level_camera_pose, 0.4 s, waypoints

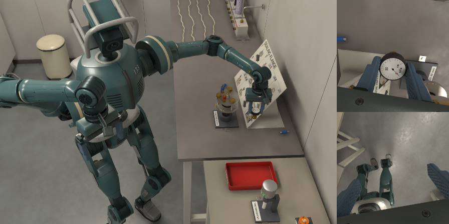R -215 794 701, 0 100 0, -73 0 -68, 110. L 372 1158 1216, 1 100 -1, -100 1 9, 41. Base. Camera 1337, -2 69 73, 100 3 0
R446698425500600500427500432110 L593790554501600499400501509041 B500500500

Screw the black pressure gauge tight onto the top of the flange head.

L581765567501600499401501512031
